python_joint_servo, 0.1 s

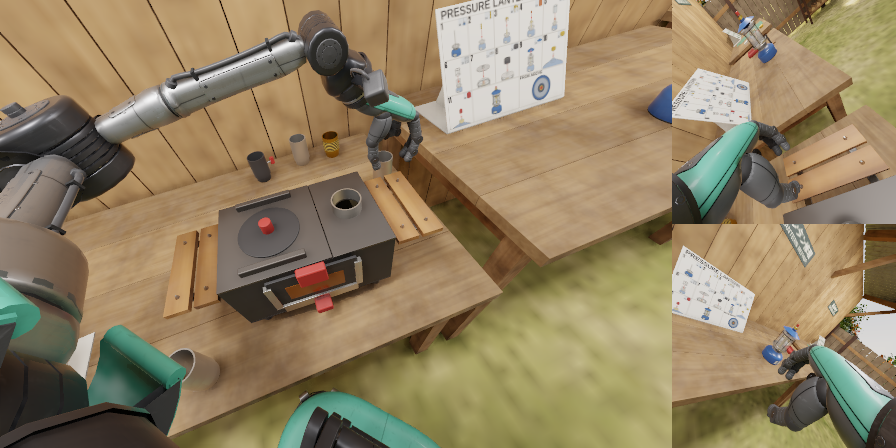R joints 123 98 -90 117 71 -47 27, 558 -416 367, 46 0 -89, 89 1 46, 46, tips 16 16 124, 24 77 126, 6 77 125, -10 40 66, -21 40 59. L joints 102 56 -80 107 85 -62 10, 565 135 237, -2 0 -100, -75 66 1, 46, tips 15 -16 124, 24 -77 125, 6 -78 125, -10 -40 66, -21 -39 59. Torso joints 147. Base. Head 26 37. Camera 187 37 519, 54 35 -77, 42 -90 -11
right.servo_j([2.151, 1.705, -1.566, 2.048, 1.244, -0.827, 0.463])
right.gripper.move(0.046)
right.move_thumb(0.016, 0.016, 0.124)
right.move_index(0.024, 0.077, 0.126)
right.move_middle(0.006, 0.077, 0.125)
right.move_ring(-0.010, 0.040, 0.066)
right.move_little(-0.021, 0.040, 0.059)
left.servo_j([1.780, 0.976, -1.398, 1.859, 1.484, -1.081, 0.180])
left.gripper.move(0.046)
left.move_thumb(0.015, -0.016, 0.124)
left.move_index(0.024, -0.077, 0.125)
left.move_middle(0.006, -0.078, 0.125)
left.move_ring(-0.010, -0.040, 0.066)
left.move_little(-0.021, -0.039, 0.059)
torso.move(0.147)
base.move(0.000, 0.000, 0.000)
head.move(0.452, 0.648)

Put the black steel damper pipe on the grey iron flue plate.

right.move_thumb(0.015, 0.016, 0.124)
right.move_index(0.024, 0.078, 0.126)
right.move_little(-0.021, 0.039, 0.059)
left.servo_j([1.756, 1.084, -1.385, 1.854, 1.442, -1.078, 0.236])
left.move_middle(0.006, -0.077, 0.125)
